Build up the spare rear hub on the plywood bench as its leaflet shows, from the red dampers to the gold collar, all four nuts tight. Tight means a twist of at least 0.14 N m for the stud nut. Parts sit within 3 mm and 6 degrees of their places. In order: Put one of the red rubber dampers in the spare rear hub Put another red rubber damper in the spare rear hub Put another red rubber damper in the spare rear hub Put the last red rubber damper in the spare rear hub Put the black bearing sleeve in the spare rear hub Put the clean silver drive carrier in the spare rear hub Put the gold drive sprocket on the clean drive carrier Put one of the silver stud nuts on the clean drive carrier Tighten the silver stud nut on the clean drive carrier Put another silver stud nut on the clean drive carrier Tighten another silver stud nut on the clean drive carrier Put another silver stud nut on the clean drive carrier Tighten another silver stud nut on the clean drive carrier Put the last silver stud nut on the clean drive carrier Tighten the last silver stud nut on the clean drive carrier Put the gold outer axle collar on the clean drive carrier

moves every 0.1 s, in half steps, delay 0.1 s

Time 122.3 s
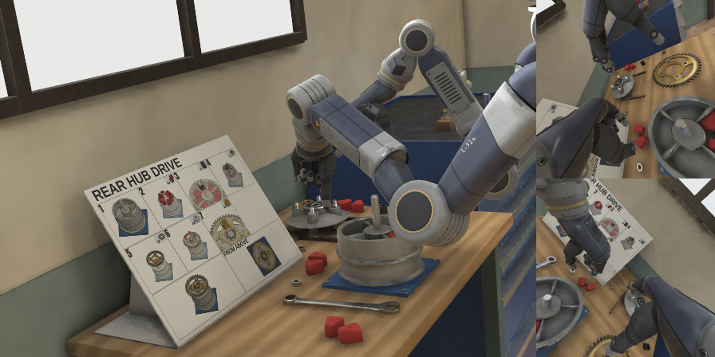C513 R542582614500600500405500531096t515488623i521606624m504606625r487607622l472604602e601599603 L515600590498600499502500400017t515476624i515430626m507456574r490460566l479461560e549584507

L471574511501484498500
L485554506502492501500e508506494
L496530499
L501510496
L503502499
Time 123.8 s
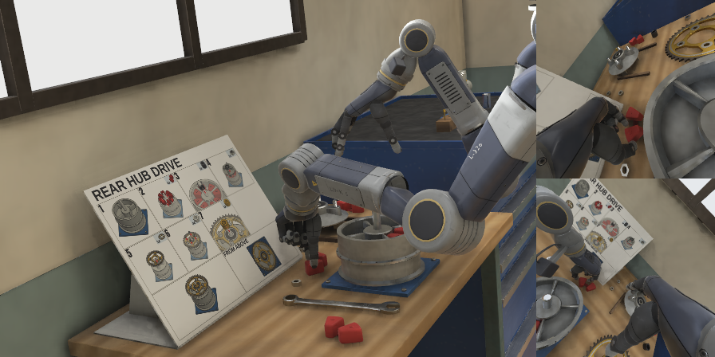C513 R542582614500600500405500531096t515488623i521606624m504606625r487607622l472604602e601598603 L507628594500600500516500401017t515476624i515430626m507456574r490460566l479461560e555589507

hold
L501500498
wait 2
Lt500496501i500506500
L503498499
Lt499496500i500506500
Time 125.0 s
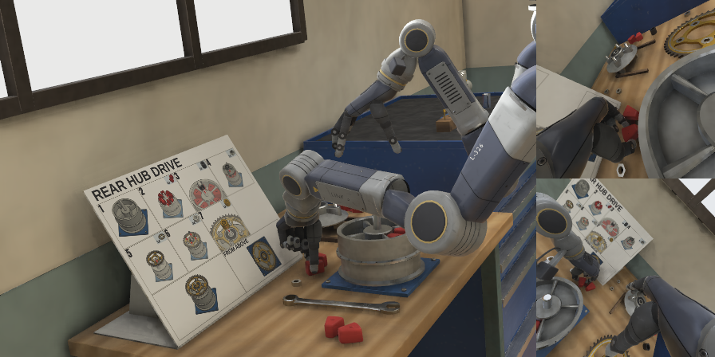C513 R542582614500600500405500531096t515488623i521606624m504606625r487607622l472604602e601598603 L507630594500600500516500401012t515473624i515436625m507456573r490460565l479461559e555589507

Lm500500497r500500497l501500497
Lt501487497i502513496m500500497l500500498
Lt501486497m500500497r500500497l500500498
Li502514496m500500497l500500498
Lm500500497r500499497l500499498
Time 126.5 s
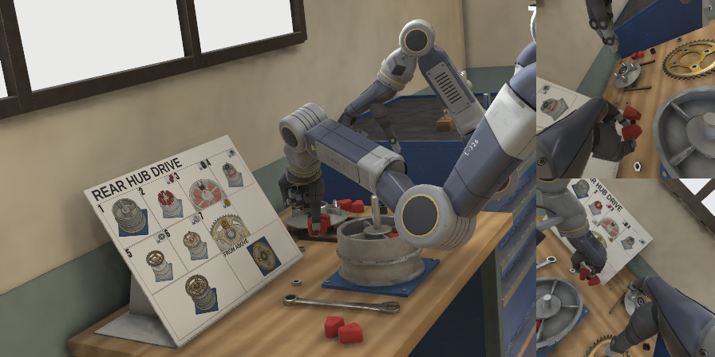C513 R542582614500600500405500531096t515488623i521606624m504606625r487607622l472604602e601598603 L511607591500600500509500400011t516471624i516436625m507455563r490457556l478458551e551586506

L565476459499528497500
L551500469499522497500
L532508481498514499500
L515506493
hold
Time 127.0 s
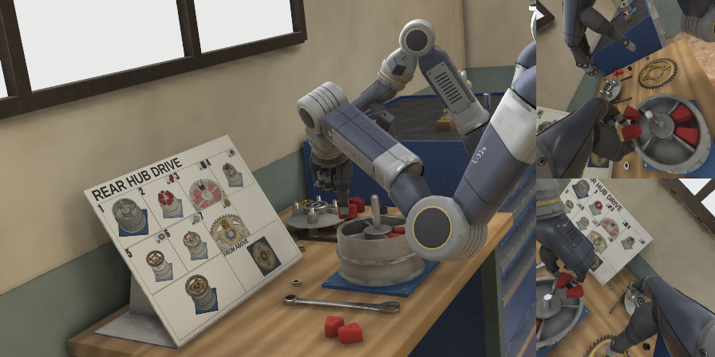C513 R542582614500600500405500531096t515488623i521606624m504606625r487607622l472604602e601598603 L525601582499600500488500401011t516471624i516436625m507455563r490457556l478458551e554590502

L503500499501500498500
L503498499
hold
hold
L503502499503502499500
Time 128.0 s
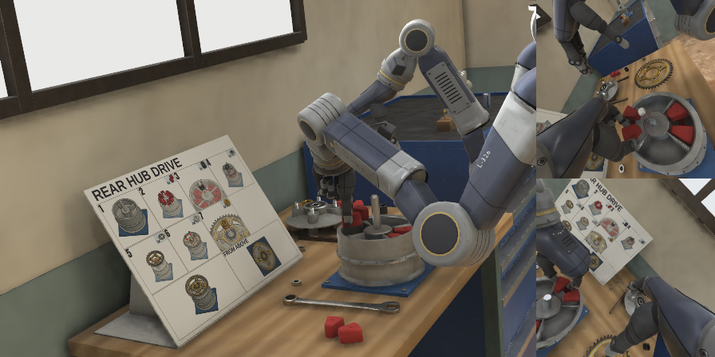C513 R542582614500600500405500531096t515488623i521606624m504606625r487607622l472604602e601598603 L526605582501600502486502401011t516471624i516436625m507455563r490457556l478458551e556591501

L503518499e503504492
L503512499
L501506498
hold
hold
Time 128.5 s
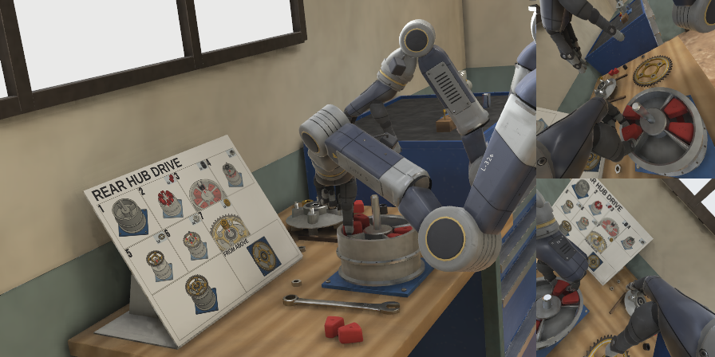C513 R542582614500600500405500531096t515488623i521606624m504606625r487607622l472604602e601598603 L526609582501600503486503401011t516471624i516436625m507455563r490457556l478458551e558593499

hold
hold
Lt501490497i501511497
Lt500497499i500504499
Lt500501500i500499500
Lt500502500i500498500
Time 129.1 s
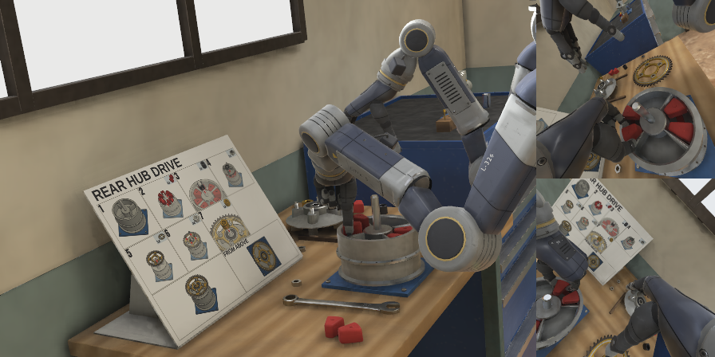C513 R542582614500600500405500531096t515488623i521606624m504606625r487607622l472604602e601598603 L526609582501600503486503401012t516472624i515435625m507455563r490457556l478458551e558593499

Lt500503500i500497500
Lt500503500i500497500
L502498501
Lm500500502r500501501l500501501
Lm500501505r500501502
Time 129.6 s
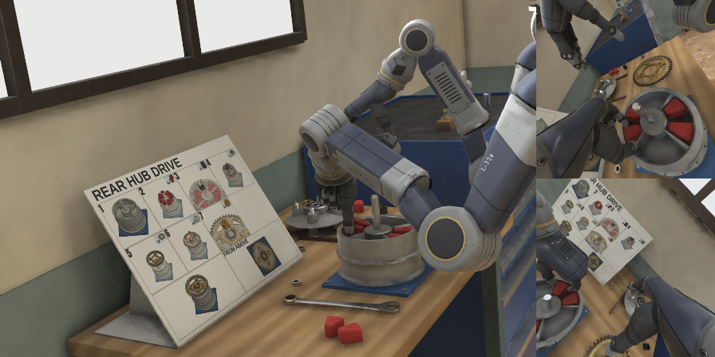C513 R542582614500600500405500531096t515488623i521606624m504606625r487607622l472604602e601598603 L526609582501600503486503401018t516476624i515431626m507455563r490457556l478458551e558593499

Lt499500500m499500506r500502506l501502505
L503496499m499500506r500501504l501501503
L503486499500504500500m500501505r500501507l501501506
L503474503500510500500m500501504
L506478515497534501500m500500502r500501504l500501504
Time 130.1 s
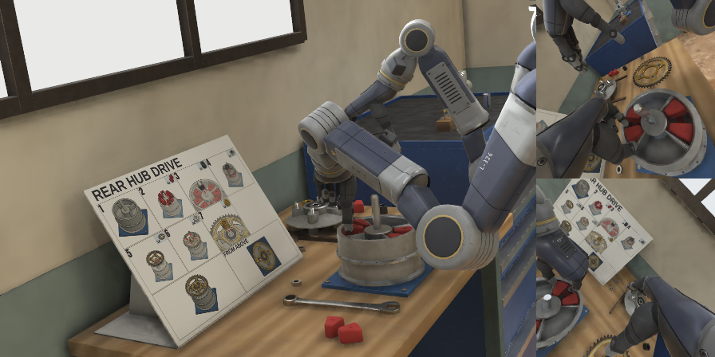C513 R542582614500600500405500531096t515488623i521606624m504606625r487607622l472604602e601598603 L526607582501600502484503401018t515476624i515430626m506457572r490459563l479460557e557592499

L511488523497556501500m500500502r500500502
L509504522497552501500
L507516517499538502500m500500501
L506520508499520502500l501500500
L504518499500506500500
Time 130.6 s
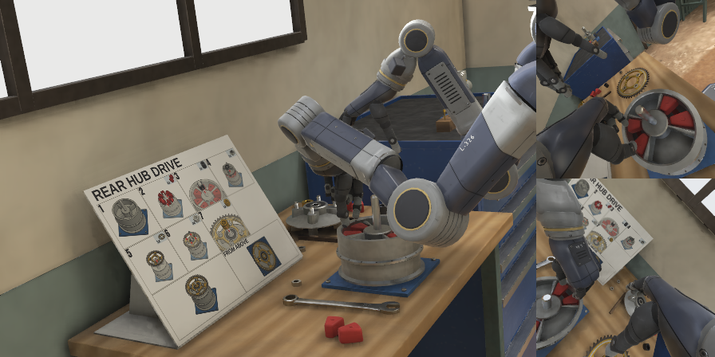C513 R541582614500600500405500531096t515488623i521606624m504606625r487607622l472604602e601598603 L528608587500600500448500415017t515476624i515430626m506457574r490460566l478461559e549584506

L503510497
hold
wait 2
Rm500499500
Ri498500500m500485500r500492501l500499501
Ri496500500m500453485r500462496l502480507 L503500499
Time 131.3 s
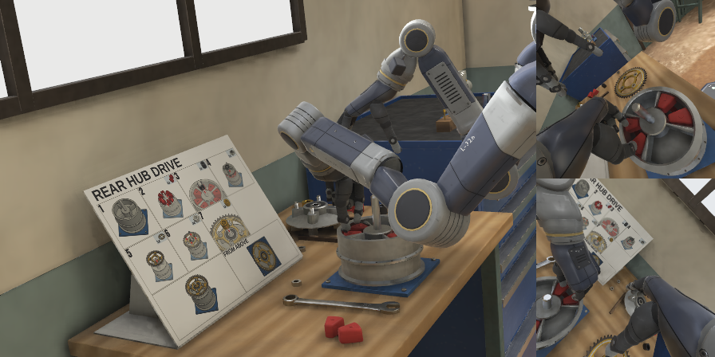C513 R542582614500600500405500531096t515488623i521606624m504606625r487607622l472604602e601598603 L528609587501600500447500415017t515476624i515430626m506457574r490460566l479461559e549585507

Ri495500500m501445465r502437471l505448498
Rm502459453r502448450l507438471
Ri498500500m502483465r502475452l505460452
Rr501496474l502487464
Rl500500483
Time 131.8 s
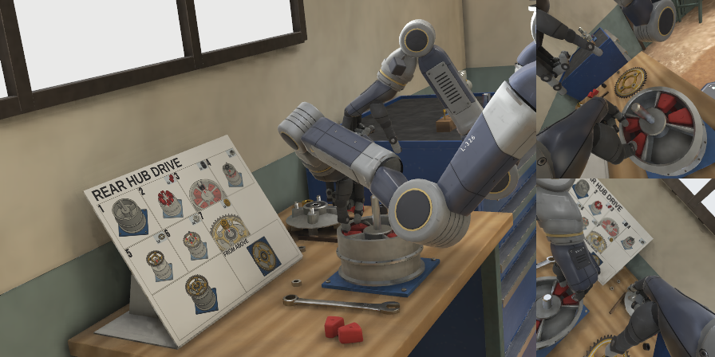C513 R542582614500600500405500531072t515488623i516604624m506544579r489540575l479538577e601598603 L528610587500600500447500415017t515476624i515430626m506457574r490460566l479461559e549585507

Rl500501496
R501502511t500508501i500492501r500500498l500501497 L501490498
R502506530503500499500t500512501i500489501 L501478496
R502518558504498499500t500513501i500488501r500500499 L500462487500496500500
R501530585504498499500t500513500i500487500 L501452471500488500500
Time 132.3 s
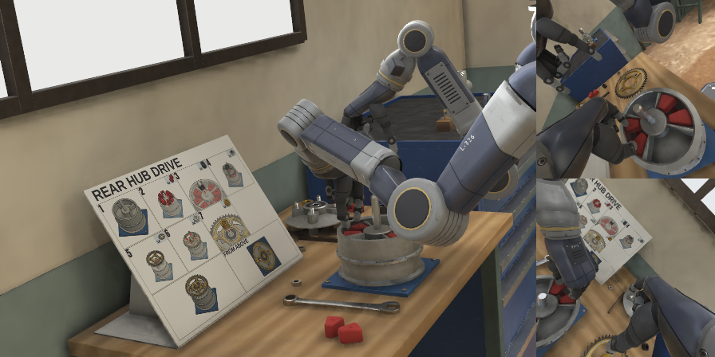C513 R542583617501600501405500531060t515495624i515597625m506543575r490540566l478539560e601599604 L528608587500600500447500415017t515476624i515430626m506457574r490460566l479461559e549584507

R502540604507498498500t500513500i500486500 L500448445500476500500
R504548613507496498500t500513500i500488500 L499450417500464500500
R502552613509496499500t500512500i500487500 L497456398500456500500
R502554613509498499500t500510500i500489500 L497462385498450499500
R501556614508498501500t500509500i500495500 L497468379498448499500
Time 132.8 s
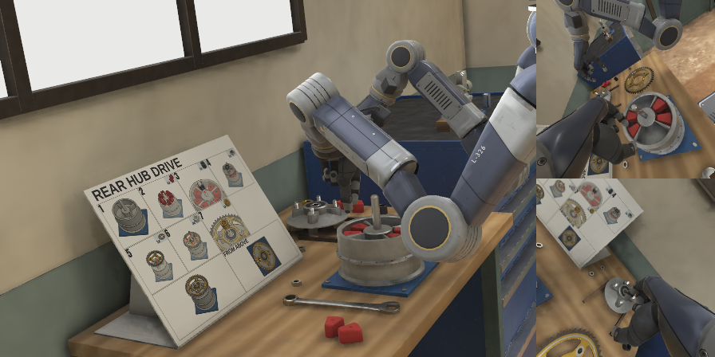C513 R541594645503600506404501528031t515515624i515578625m506543575r490540566l478539560e607600608 L527595570500600501471501404017t515476624i515430626m506457574r490460566l479461559e553589497

R501556614508498501500t500497500 L497472379498448499500e540526446
R502558611509498499500t500506499i500491499m500500498r500500499l501500499 L497474379498446499500e531514433
R501558604509496499500t500502500i500497500m500501500r500501500l501500500 L496476376498446499500e528504417
R500550587508498501500t501510498i501492498m500500499r500500499l501500499 L497482379498448499500e530498411
R500538561506498500500t501521495i502482495m500500497r500500497l500500498 L497486385499452497500e537496417
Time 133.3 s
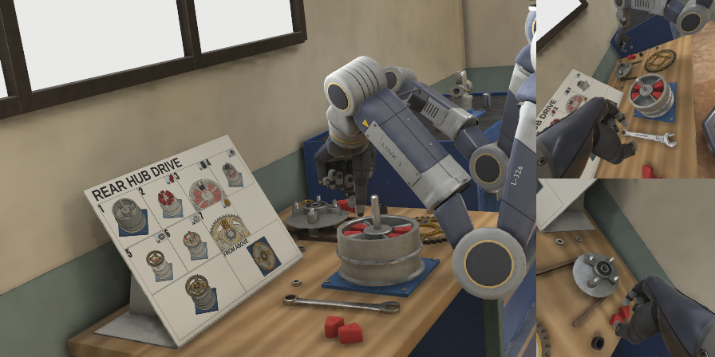C513 R541611676504599512403501525017t515523624i516567625m506543574r490540565l479539559e607598615 L526587537499600501521501402017t515476624i515430626m506457574r490460566l479461559e563595479

R501522534t499499501i499503501m500500501r500500501l500500501 L497492402499458497500e535496434
R502508513t499493502l500500501 L499498430498470499500e531496452
Rm500500502r500500502 L500502458500482500500e521498469
L500500481e506498487
Le499498497
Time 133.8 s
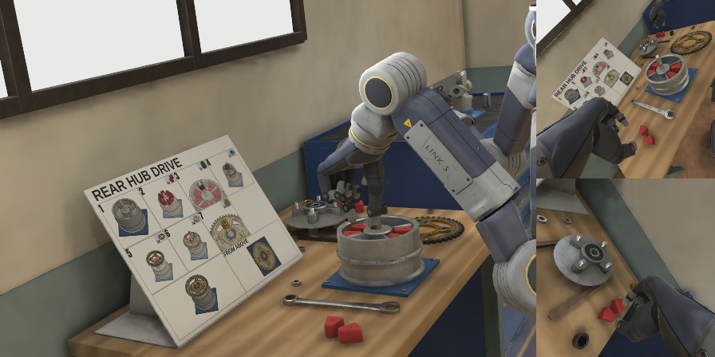C513 R541616686504599515403500524016t515525624i515569626m506543574r490540566l479539560e607597618 L525585514500600501552501415017t515476624i515430626m506457574r490460566l479461559e573595463

L500500500498500499500
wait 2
L503498499
hold
L503498499
L503498499
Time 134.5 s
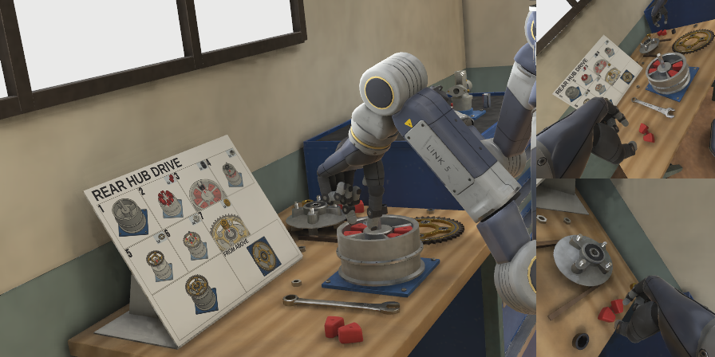C513 R541616685504599515403500524018t515524624i515569626m507543574r490540566l479539560e607597618 L525585514500600500553500415017t515476624i515430626m506457574r490460566l479461559e573595463

R503496499
hold
R501498498
R501502498
R501514498
R501526498500502500500
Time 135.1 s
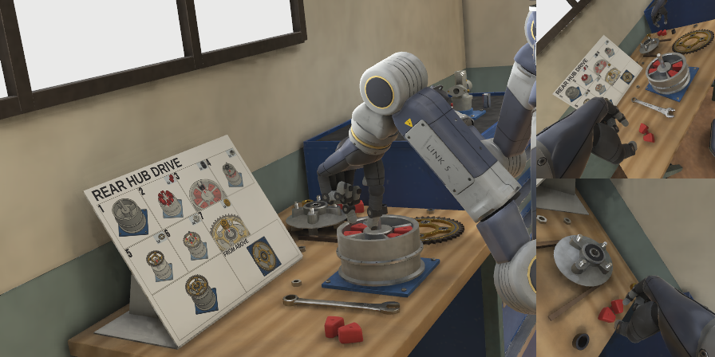C513 R541617685504599515403500524018t515524624i515569626m507543574r490540566l479539560e607597618 L525585514500600500553500415017t515476624i515430626m506457574r490460566l479461559e573595463

R501538496
R503542497
R503540499
R503534499
R503524499
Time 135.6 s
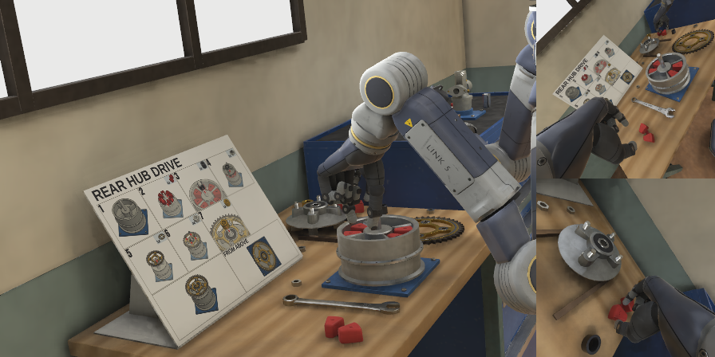C513 R541627685504599515403500525018t515524624i515570626m507543574r490540566l479539560e609599615 L525585514500600500553500415017t515476624i515430626m506457574r490460566l479461559e573595463

R501514498
R501506498
hold
hold
Rt500506500i500494500
hold
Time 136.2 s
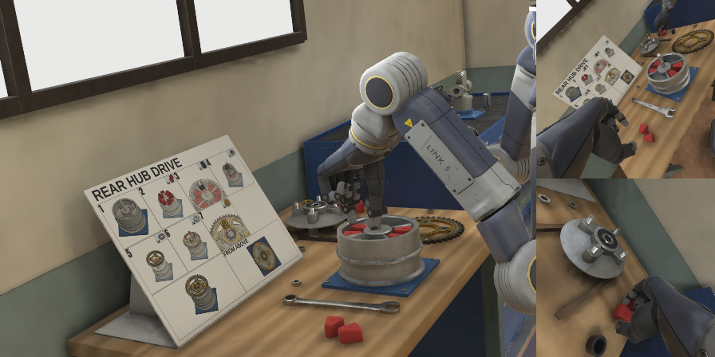C513 R541630685504599515403500525017t515524625i515569626m507543574r490540566l479539560e610599615 L525585514500600500553500415017t515476624i515430626m506457574r490460566l479461559e573595463

Rt500506500i500493500
Rt501504499i501495499
Rt501509497i502490497m500500498r500500498l500500498
Rt501514496i502485495m500500497r500500497
Rt501516495m500500497r500500497l501500497
Rt501516496i502486496m500500497r500500497
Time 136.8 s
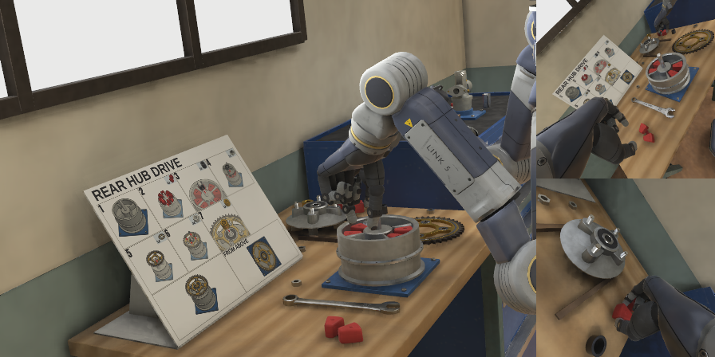C513 R541630685504599515403500525011t515528624i515564626m507543572r490540564l479539558e610599615 L525585514500600500553500415017t515476624i515430626m506457574r490460566l479461559e573595463

Rm500500497r500500497l501501497
Rm500500497r500500497
Ri502485495m500500497r500500497l500500498
R502496501m500500497r500501497l500500498
R502490501
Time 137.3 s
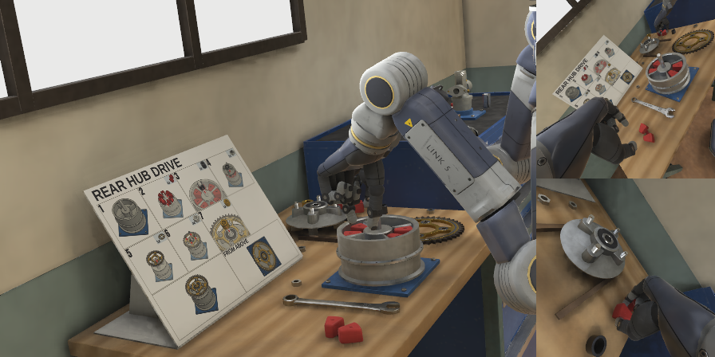C513 R541630685504599515403500525011t515528624i515565626m507543568r490540560l479540554e610599615 L525585514500600500553500415017t515476624i515430626m506457574r490460566l479461559e573595463

R501480498m500500497r500501498l500501498
R495462496
R487444494
R474424485m500501498r499501499l500501499
R461412472
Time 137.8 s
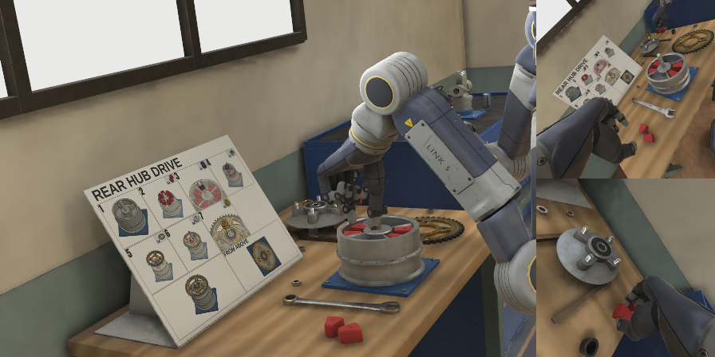C513 R540623684504599515403500525011t515528624i515564625m507544564r491541557l479541552e608598616 L525585514500600500553500415017t515476624i515430626m506457574r490460566l479461559e573595463

R454408450
R454414431500498500500r500502499
R458426412500496500500
R465436399500496500500
R470450388500496500500
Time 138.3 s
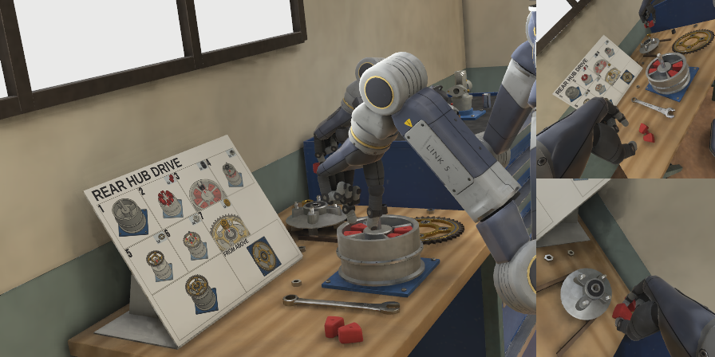C513 R528600669504599515403500524011t515528624i515564625m507545562r490543556l478542551e599594617 L525585514500600500553500415017t515476624i515430626m506457574r490460566l479461559e573595463

R475462382500496500500
R482472378498496499500
R488478375498496499500
R492486375500496500500
R496492374500496500500
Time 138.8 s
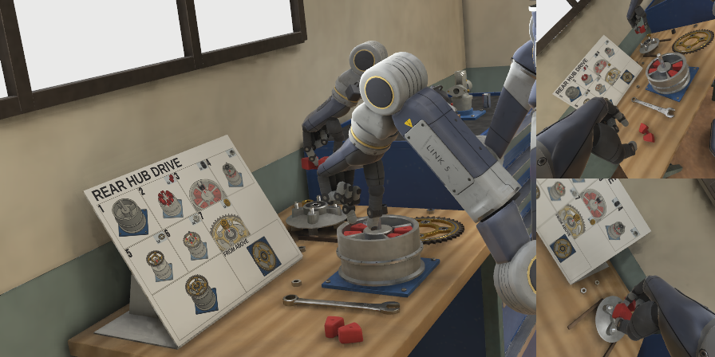C513 R521590636503599515402500520011t515528624i515564625m507545562r490543556l478542551e596594609 L525585514500600500553500415017t515476624i515430626m506457574r490460566l479461559e573595463

R501498374498496499500
R505502373498496499500
R511508375500496500500
R515512376500494500500
R524518379
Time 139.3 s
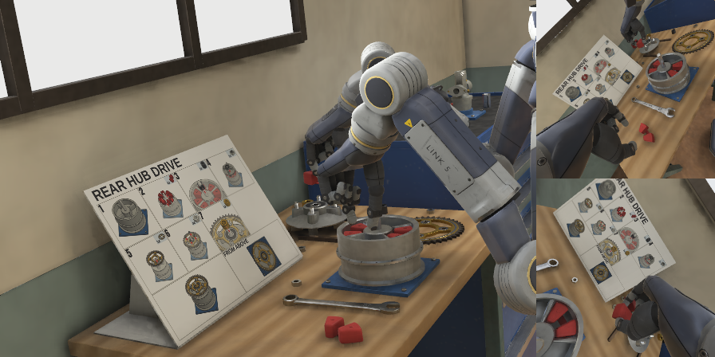C513 R522590601502599516401500517011t515528624i515564625m507545562r490543556l478542551e596597598 L525585514500600500553500415017t515476624i515430626m506457574r490460566l479461559e573595463

R534524383500496500500
R546530395500496500500
R555534413
R552530442498498499500
R543524468
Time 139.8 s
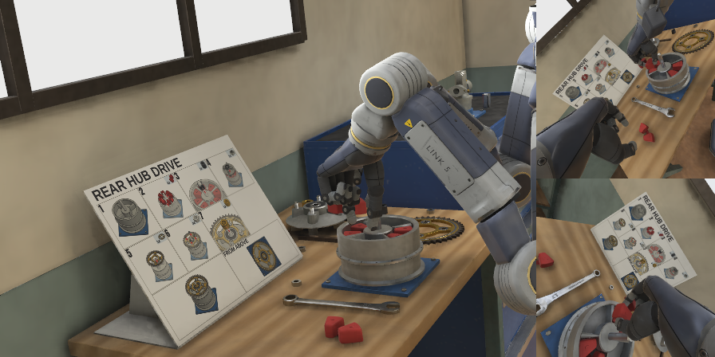C513 R532597571502599516401500513011t515528624i515564625m507545562r490543556l478542551e603600591 L525585513500600500553500415017t515476624i515430626m506457574r490460566l479461559e573595463

R525514488
hold
hold
hold
hold
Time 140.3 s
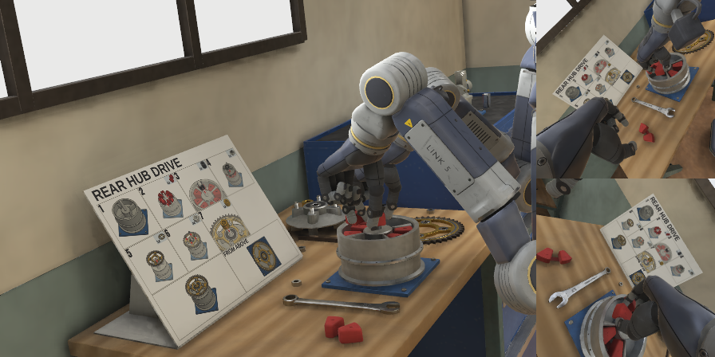C513 R537601567502599515401500513011t515528624i515564625m507545562r490543556l478542551e608602590 L525585514500600500553500415017t515476624i515430626m506457574r490460566l479461559e573595463

hold
hold
R503500503
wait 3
R502504501
R502510501
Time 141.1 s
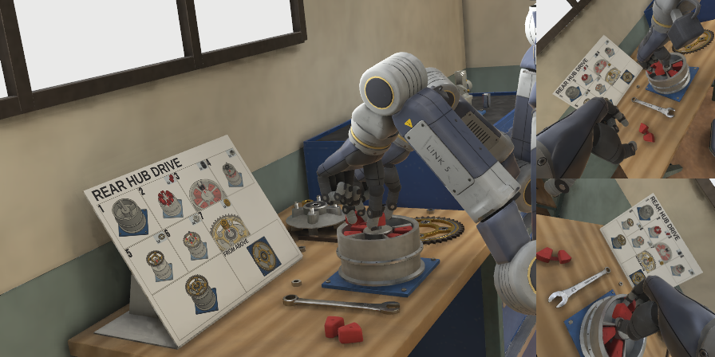C513 R537601567502599515401500513011t515528624i515564625m507545562r490543556l478542551e608602590 L525585514500600500553500415017t515476624i515430626m506457574r490460566l479461559e573595463

R502520501
R502526501
R502526501
R504522501
R504516501
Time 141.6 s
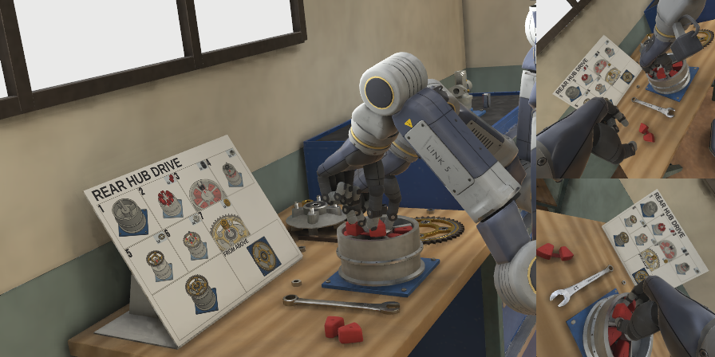C513 R537606567502599515401500513011t515528624i515564625m507545562r490543556l478542551e612604591 L525585514500600500553500415017t515476624i515430626m506457574r490460566l479461559e573595463

R503514499
R503514499
hold
hold
hold
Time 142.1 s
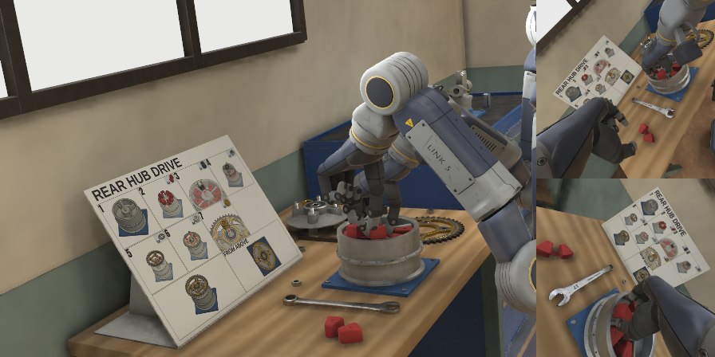C513 R537608568501599515401499513011t514528624i515564625m507545562r490543556l478542551e614604591 L525585514500600500553500415017t515476624i515430626m506457574r490460566l479461559e573595463

R503498497i502487497
R503488497
R503478499
R502468501
R502468501
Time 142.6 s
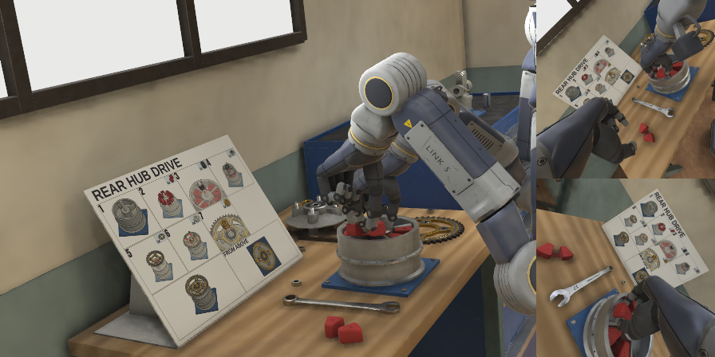C513 R537605567502599516401500513011t514529624i515565626m507544562r490543556l478542551e612604591 L525585514500600500553500415017t515476624i515430626m506457574r490460566l479461559e573595463

R504474501i502485495
R504486501
hold
R502498501
hold
R502500501
R502504501504502499500
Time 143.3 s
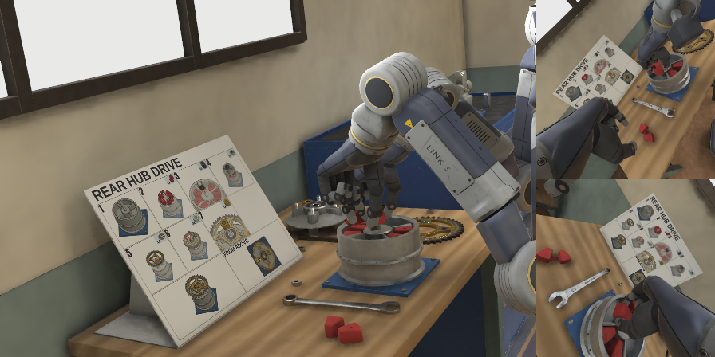C513 R537601567502599515401500513011t514529624i515565625m507544562r490543556l478542551e608602590 L525585514500600500553500415017t515476624i515430626m506457574r490460566l479461559e573595463

R502510501508504501500
R502518501508504501500
R503526499
R504528501502502501500
R504522501
